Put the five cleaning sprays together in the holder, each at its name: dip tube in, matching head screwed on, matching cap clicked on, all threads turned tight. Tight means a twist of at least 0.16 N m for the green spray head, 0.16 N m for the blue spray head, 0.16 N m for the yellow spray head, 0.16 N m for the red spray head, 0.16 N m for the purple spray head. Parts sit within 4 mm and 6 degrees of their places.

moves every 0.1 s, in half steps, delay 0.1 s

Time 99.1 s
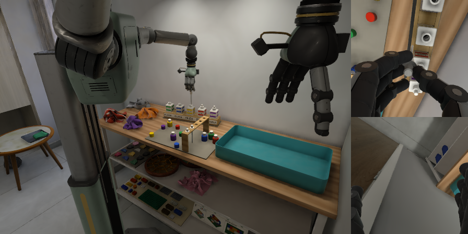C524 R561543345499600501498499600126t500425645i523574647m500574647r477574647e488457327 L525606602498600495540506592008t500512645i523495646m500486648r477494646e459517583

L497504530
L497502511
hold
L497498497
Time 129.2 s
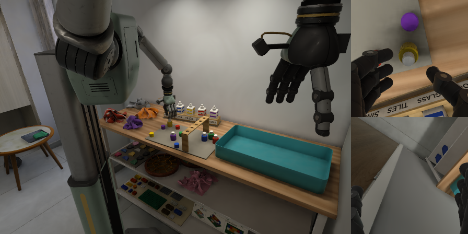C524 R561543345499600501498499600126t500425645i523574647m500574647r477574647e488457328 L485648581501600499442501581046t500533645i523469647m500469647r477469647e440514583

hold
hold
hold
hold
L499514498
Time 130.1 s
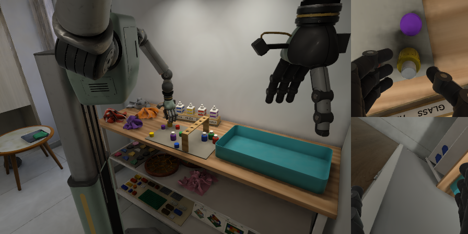C524 R561543345499600501498499600126t500425645i523574647m500574647r477574647e488457328 L485658580501600499441501581046t500533645i523469647m500469647r477469647e447520584

L497528499
L497512499
hold
hold
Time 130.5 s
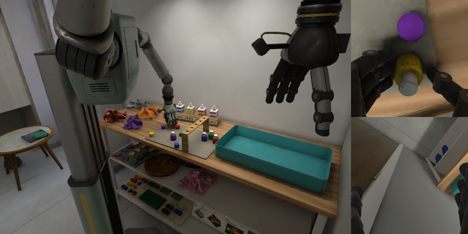C524 R561543345499600501498499600126t500425645i523574647m500574647r477574647e488457328 L485663580501600499441501581046t500533645i523469647m500469647r477469647e450522583

Lt500498500i500502500m500502500r500502500
Lt500494500i500505500m500505500r500505500
hold
Lt500494500i500505500m500505500r500505500
Lt500494500i500505500m500505500r500505500
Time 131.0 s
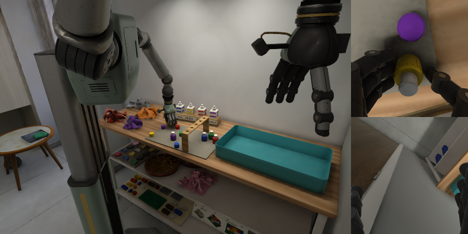C524 R561543345499600501498499600126t500425645i523574647m500574647r477574647e488457328 L485662580501600499441501581038t500529645i523473647m500473647r477473647e450522583

Lt500495500i500505500m500505500r500505500
Lt500495498i500502499m500503499r500502499
Lt500489496i500504498m500506498r500504498
Lt500484494i500506498m500509497r500506498
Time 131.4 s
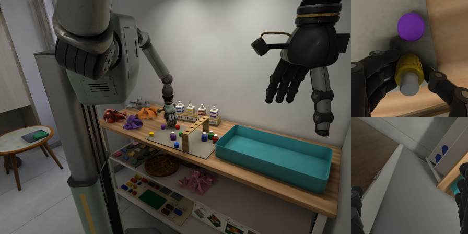C524 R561543345499600501498499600126t500425645i523574647m500574647r477574647e488457328 L485662580501600499441501581032t500525645i523478647m500475647r477478647e450522583

Lm500510497
Li500505499m500513496r500505499
Lt500489497i500504499m500516496
Lt500490497m500517496r500503500
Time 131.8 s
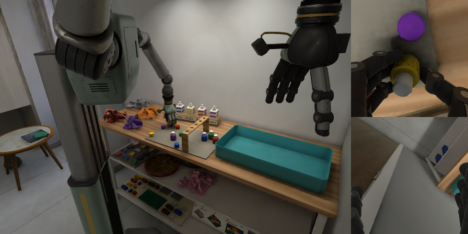C524 R561543345499600501498499600126t500425645i523574647m500574647r477574647e488457328 L485662580501600499441501581030t500520643i523483645m500472647r477484645e450522583

L497496499m500518496r500501500
L497484499500498500500t500491497m500514497
L499466498500494500500t500493498i500500501m500512497r500499500
L500446500500482500500t500495499i500499501m500511498r500498501
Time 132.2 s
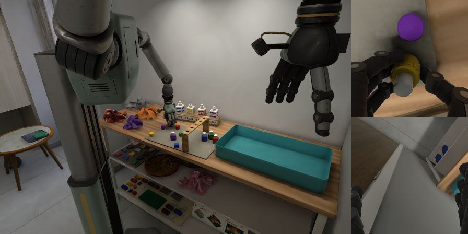C524 R561543345499600501498499600126t500425645i523574647m500574647r477574647e488457328 L485660580501600499440501580030t500520644i523484644m500473647r477485644e448520584

L501432502500472500500t500496499i500498501r500497501
Re503498501 L503424503500464500500t500497499m500510498r500497501e451470499
L510420505500462500500t500498500i500497501m500509498r500497501
L518422511500462500500t500499500m500508498r500497501
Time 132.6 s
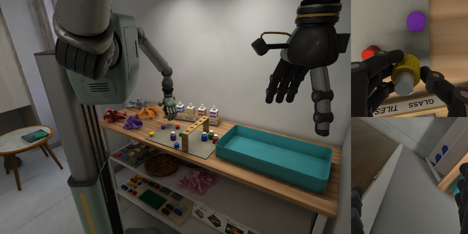C524 R561543345499600501498499600126t500425645i523574647m500574647r477574647e488457328 L486648581501600499427501568031t500521644i523483645m500473648r477483645e440515583

L522426518498462501500
L534432523498460501500
L544440528500460500500i500499500
L553456534500462500500m500508498
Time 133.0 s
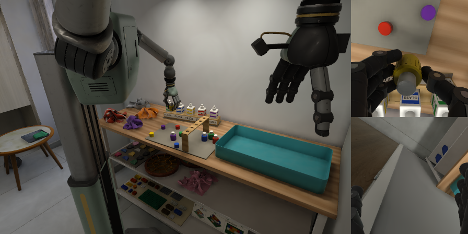C524 R561543345499600501498499600126t500425645i523574647m500574647r477574647e488456328 L493630586501600499409501541031t500523645i523481646m500474647r477480646e434511582

L561470540500462500500
L566484542500462500500t500496499m500509498
L566494544500462500500t500495499i500501500r500501500
L566496542500462500500
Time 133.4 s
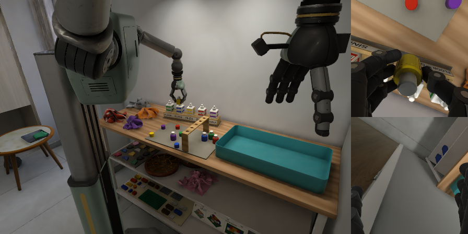C524 R561543345499600501498499600126t500425645i523574647m500574647r477574647e488456328 L504625594501600499401501517031t500523645i523480646m500475647r477480646e441514583

L563496541501464502500
L558498538503466501500m500507499
L550498532502470499500t500496499
L534502523502480499500i500499500m500506499r500499500
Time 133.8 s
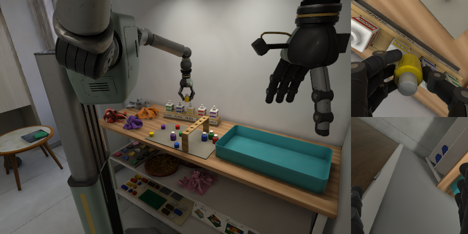C524 R561543345499600501498499600126t500425645i523574647m500574647r477574647e488456328 L518625603500600498401500489031t500523645i523481646m500475647r477481646e455519583

L519506513502488499500t500497499
L506504505t500498499i500498500m500505498r500498500
hold
hold
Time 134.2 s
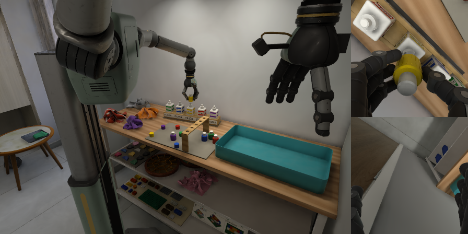C524 R561543345499600501498499600126t500425645i523574647m500574647r477574647e488456327 L524626607501600499402500478032t500524645i523480646m500475647r477480646e461522582

Lt500494499i500501500m500507499r500501500
Lt500490497i500503499m500509498r500503499
Lt500486495i500506498m500512497r500506498
Lt500488496i500505499r500504499
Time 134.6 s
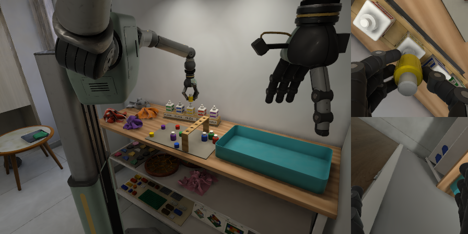C524 R561543345499600501498499600126t500425645i523574647m500574647r477574647e488456327 L524626607501600499402500478031t500523645i523481646m500474647r477481646e461522582

L497496497t500491498i500502500m500510498r500502500
Lt500494499i500499501m500510498r500499501
Lt500496499i500498501m500509498r500498501
Lt500498499i500497500m500508498r500497500
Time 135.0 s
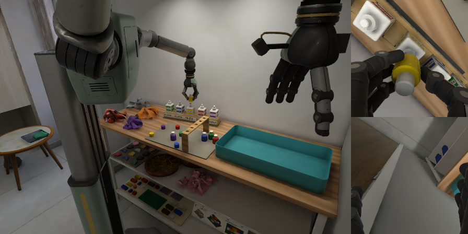C524 R561543345499600501498499600126t500425645i523574647m500574647r477574647e488456327 L524626607501600499402501479031t500521645i523484646m500473648r477483645e461522583

Lt500498499i500497500r500497500
L497502497499500498500t500499499m500507498
L496508499499500496500t500498500r500498501
L494512500500500494500t500495499i500501500m500509498r500501500
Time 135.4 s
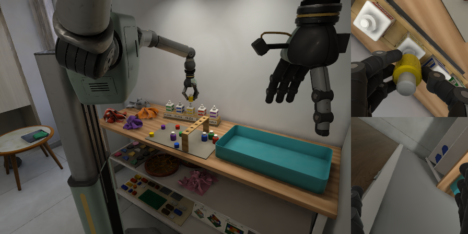C524 R561543345499600501498499600126t500425645i523574647m500574647r477574647e488456327 L524627607501600499402501479032t500523645i523481646m500474647r477480646e461522583

L494514502499500492500t500491498i500502500m500511498r500503500
L494516502500500494500t500488496i500504499m500511497r500504499
L496520499t500490497i500502499
L499522496t500493498i500501500m500509498r500501500
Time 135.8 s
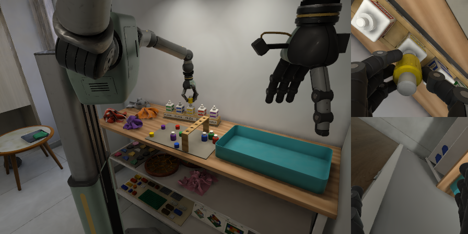C524 R561543345499600501498499600126t500425645i523574647m500574647r477574647e488456327 L523631607506600499402505479030t500522645i523483645m500474647r477483646e459522583

L499520498t500496499i500499501m500509498r500499501
L497516499t500497499i500498501m500508498r500498500
L497512497t500498500i500498501r500497501
L499506498502514499500i500498500m500507498
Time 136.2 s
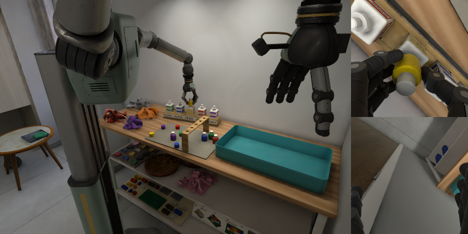C524 R561543345499600501498499600126t500425645i523574647m500574647r477574647e488456327 L523635607505600499402505479031t500522645i523483646m500474647r477482646e460523582

L497500499502540499500t500498500m500506499
L497500499500568500500i500498500
L498500501500590500500t500498499r500499500
L499500503500600500500e518502496
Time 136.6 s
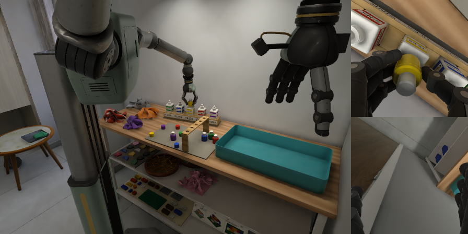C524 R561543345499600501498499600126t500425645i523574647m500574647r477574647e488456327 L523636607505600497401506515031t500523645i523480646m500474647r477480647e462524582

L501500502500604500500
L503498501499604498500
L500498500500604500500t500495499i500502500m500509498r500502499
L500498500502604499500t500493498
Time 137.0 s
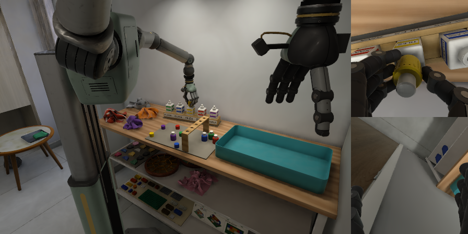C524 R561543345499600501498499600126t500425645i523574647m500574647r477574647e488456327 L524636608504600494432507573031t500523645i523480646m500474647r477480647e465524582

L501498497500606500500t500492498i500503500m500510498r500503499e527500493
L503498497500606500500t500493498m500508498
L503498497501606497500t500495499i500501500r500501500
L501498496500604500500t500496499i500499500m500507498r500499500
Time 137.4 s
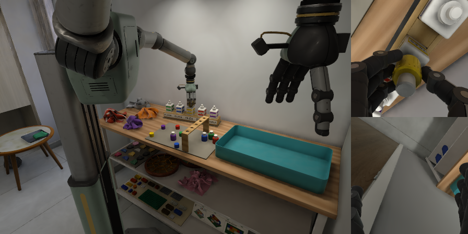C524 R561543345499600501498499600126t500425645i523574647m500574647r477574647e488456327 L524636608499600494514506599030t500522645i523483646m500474647r477482646e469525581

L501498496500604500500t500497499i500498500
L501498496500604500500t500498499r500498500
L500498494501606497500m500506499r500498501
L500498494501606497500e506488500
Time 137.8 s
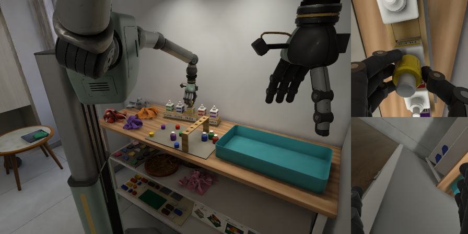C524 R561543345499600501498499600126t500425645i523574647m500574647r477574647e488456327 L525636608496600495572506569031t500523645i523481646m500474647r477481646e472524580

L498498494500604500500t500495499i500501500m500509498r500501500
L500498494500604500500t500492498i500502499m500510497r500503499
L498498494500604500500
L496498495499606498500i500501500m500508498
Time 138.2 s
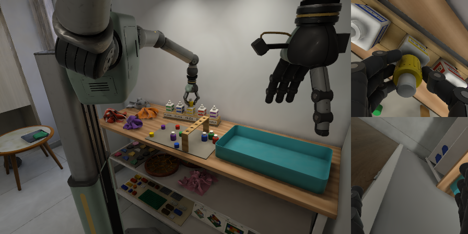C524 R561543345499600501498499600126t500425645i523574647m500574647r477574647e488456327 L525636607496600500599504488030t500523645i523482646m500475647r477481646e471522580

L494498495499606498500t500495499r500500501
L494498495502594499500t500496499r500499500
L496498495502580499500t500497499i500499500m500508498
L497498497500556500500t500498500m500504499
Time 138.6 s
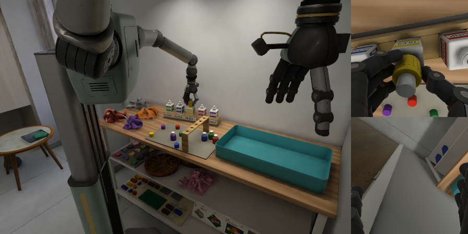C524 R561543345499600501498499600126t500425645i523574647m500574647r477574647e488456327 L525636607498600503571504430031t500522645i523482646m500474647r477482646e469521581

Lt500499500i500500499m500500501r500501500
L497498497500506500500t500501500i500499500m500499500r500500501
Lr500499500
Lt500502500m500500499
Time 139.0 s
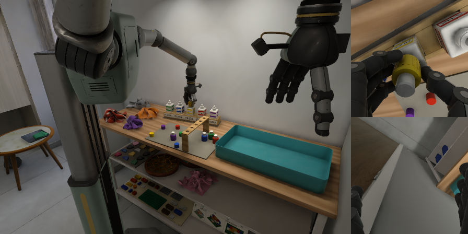C524 R561543345499600501498499600126t500425645i523574647m500574647r477574647e488456327 L524636606499600504551504414033t500523645i523482645m500472648r477482646e468521581

L499496498i500498501m500499500r500498500
Lt500505500i500494500m500495500r500494500
Lt500507500i500491501m500494500r500491501
Li500492500m500496499
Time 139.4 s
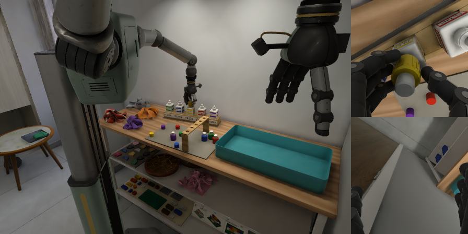C524 R561543345499600501498499600126t500425645i523574647m500574647r477574647e488456327 L525636606499600503551504414041t500527645i523477646m500469647r477477646e468521581

L497498499i500494500m500499499r500494500
Li500497500m500501499r500497500
Lm500502500
Lm500503500
hold
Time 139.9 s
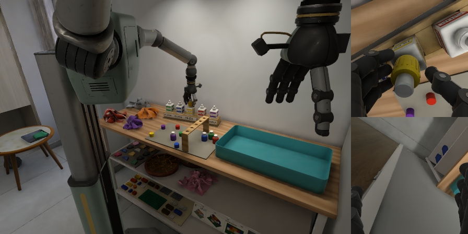C524 R561543345499600501498499600126t500425645i523574647m500574647r477574647e488456327 L524636606499600503551504414044t500531645i523471646m500470647r477471646e468521581

hold
L497496499497470499500
L496496501495438497500
L495496504494414495500
L496496501496398495500
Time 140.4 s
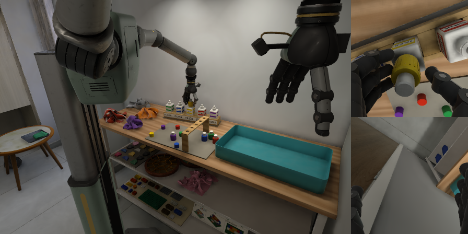C524 R561543345499600501498499600126t500425645i523574647m500574647r477574647e488456327 L524636607499600501574501433043t500531645i523471646m500471647r477471646e468522581

L496496501497390497500
L497496499499390498500e504498501
L497498499500388500500
L501498497500390500500
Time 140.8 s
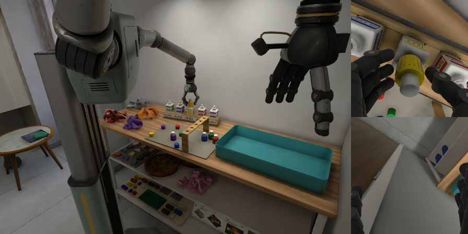C524 R561543345499600501498499600126t500425645i523574647m500574647r477574647e488456327 L524636607501600499600499508043t500531645i523471646m500471647r477471646e467522581

L497498499501388502500
L497496499501388502500
L497498499500388500500
L497498499500390500500
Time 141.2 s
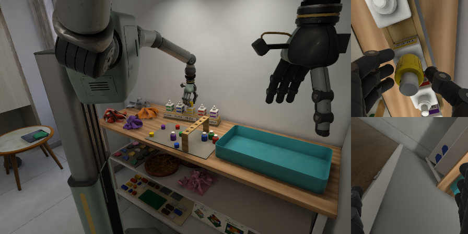C524 R561543345499600501498499600126t500425645i523574647m500574647r477574647e488456327 L524636607501600499562501579043t500531645i523471646m500471647r477471646e467523581

L497496499500388500500
L497496497500390500500
L497498497500390500500
L497498497500390500500
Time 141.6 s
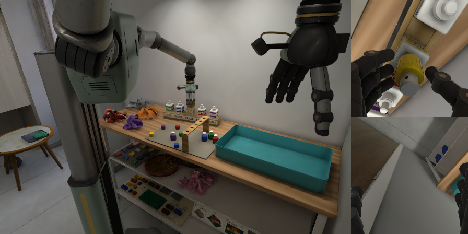C524 R561543345499600501498499600126t500425645i523574647m500574647r477574647e488456327 L524636607501600499484502599043t500531645i523471646m500471647r477471646e466524581

L497498499500388500500
L497498499500388500500e509498501
L497498499500388500500
L501494496500388500500
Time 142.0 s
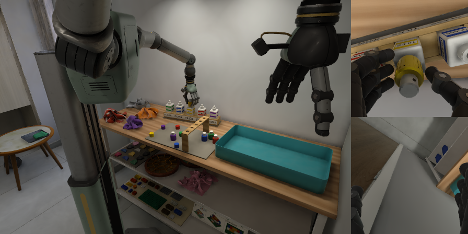C524 R561543345499600501498499600126t500425645i523574647m500574647r477574647e488456327 L524636608501600499416501555043t500531645i523471646m500471647r477471646e466524581

L497496497499388503500
L497498497500390500500
L497498497500390500500
L497498499500388500500
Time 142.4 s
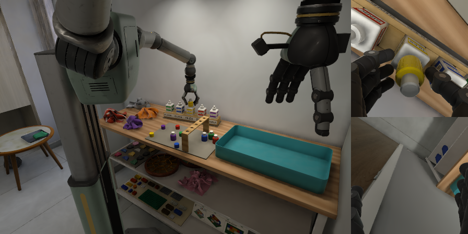C524 R561543345499600501498499600126t500425645i523574647m500574647r477574647e488456327 L524636607501600498401500485043t500531645i523471646m500471647r477471646e466524581

L497498499500388500500
L497498497500392500500t500498499i500501500m500502500r500501500
L497496497500406500500t500494499i500504500m500505500r500504500
L499496498500426500500t500495500
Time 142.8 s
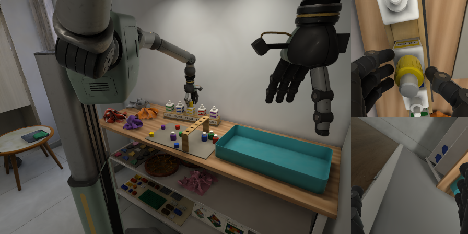C524 R561543345499600501498499600126t500425645i523574647m500574647r477574647e488456327 L524636607501600498444499417042t500531645i523471646m500471647r477471646e465525582

L499498496500458500500t500495500i500504500m500505500r500504500
L498498494500490500500t500496500i500504500m500505500r500504500
L496498495500526500500t500499500i500499500m500501500r500499500
L497498497500558500500t500495499i500501500m500503499r500502500
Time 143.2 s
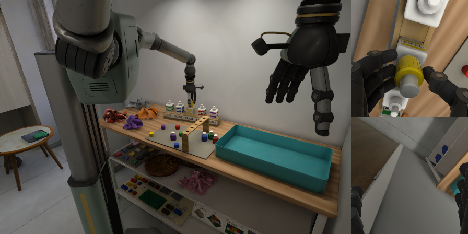C524 R561543345499600501498499600126t500425645i523574647m500574647r477574647e488456327 L524636607501600498472499404033t500526645i523476646m500475647r477476646e465525582

L495498497500586500500t500490497i500504499m500506498r500504499
L496498499500604500500t500486495i500507498m500508497r500507498e506496498
L496498499499610498500t500489497i500505499m500508498r500504499
L497496499499610498500t500490496i500503499m500510497r500503499
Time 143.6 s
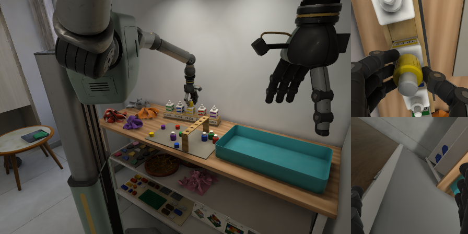C524 R561543345499600501498499600126t500425645i523574647m500574647r477574647e488456327 L524636607501600498419499441030t500521644i523480645m500473647r477480645e465525582

L496498501502612499500t500491497m500512497
L498498501502612499500t500489496i500504499m500516496r500504499
L498498501500612500500t500489497
L500496500500612500500e512494498
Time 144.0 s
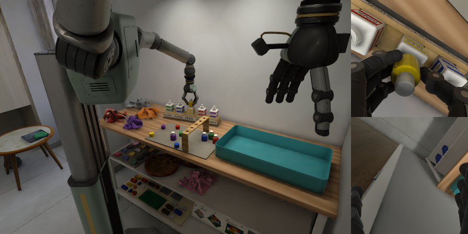C524 R561543345499600501498499600126t500425645i523574647m500574647r477574647e488456327 L523636607501600499402501520030t500520643i523483644m500473647r477483644e465525582

L500496500500610500500m500517496r500502500
L501496497499612498500
L499498498500610500500t500490497i500502500m500515497
L499498498500610500500t500492497i500501500m500512497r500499500
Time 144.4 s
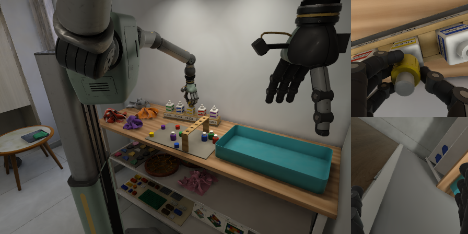C524 R561543345499600501498499600126t500425645i523574647m500574647r477574647e488456327 L524636608501600498440502580030t500520644i523484644m500473647r477485644e466524581

L499498498500612500500t500493498i500500501m500512498r500498501
L499498498501612497500t500495499i500499501m500511498r500497501
L499498498501610497500t500497499m500510498r500497501
L499498498500612500500t500497499i500499500r500497501
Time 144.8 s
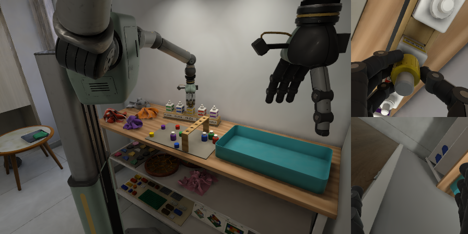C524 R561543345499600501498499600126t500425645i523574647m500574647r477574647e488456327 L524636608501600498518501598030t500520644i523483645m500473648r477484645e467523581

L499498496500612500500t500499500i500498500m500509498e512496498
L499498496500610500500i500497500m500508498r500498501
L499498496501610497500m500509498
L499498496501612497500t500496499i500499500
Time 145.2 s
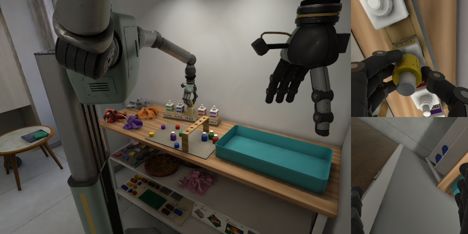C524 R561543345499600501498499600126t500425645i523574647m500574647r477574647e488456327 L525636608500600498590500544031t500523645i523481646m500474647r477481646e467523581

L497498497500612500500t500495499i500501500m500509498r500501500
L499498496500612500500
L498498494500612500500e512490498
L496498495500608500500m500508498
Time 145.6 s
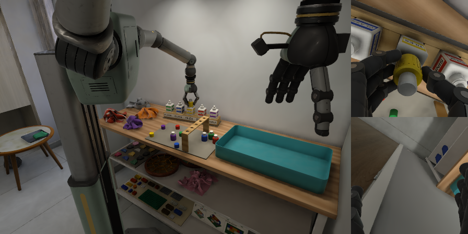C524 R561543345499600501498499600126t500425645i523574647m500574647r477574647e488456327 L525637607501600498593499463031t500523645i523481646m500474647r477481646e468522581

L499498496501594497500t500496499m500507498r500499500
L497498497499574498500t500497499i500499500m500505499
L497498499500542500500t500499500i500499500m500502500r500499500
L497498499500516500500t500501500m500500501
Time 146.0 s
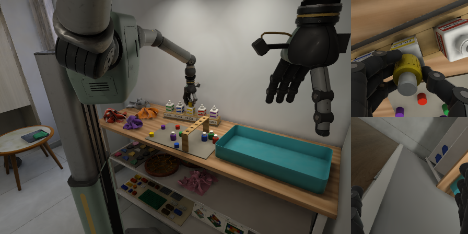C524 R561543345499600501498499600126t500425645i523574647m500574647r477574647e488456327 L524637607501600498557498418031t500523645i523481646m500474647r477481646e468521581

Lm500499500
Lt500501500i500499500r500499500
Lt500502500i500498500m500499499r500498500
Lt500504500i500496500m500497499r500496500
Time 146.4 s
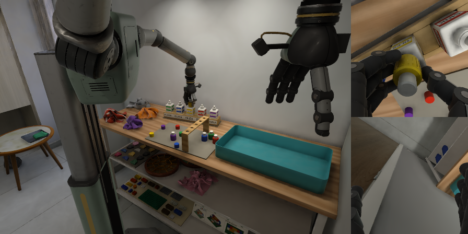C524 R561543345499600501498499600126t500425645i523574647m500574647r477574647e488456327 L524637607501600498551498414034t500524645i523480646m500472648r477480646e468521581

Lt500507499i500493500m500494499r500492500
Lt500506500i500493501m500496500r500492501
Li500494501m500498500
Lt500502500m500501500r500497500
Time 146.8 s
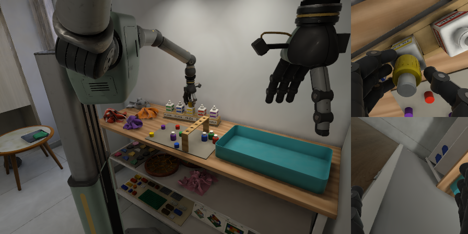C524 R561543345499600501498499600126t500425645i523574647m500574647r477574647e488456327 L524637607501600498551498414044t500530645i523474646m500468647r477473647e468521581

Lm500503500
Lr500499500
Lr500499500
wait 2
L497496499500472500500
L496498501500440500500
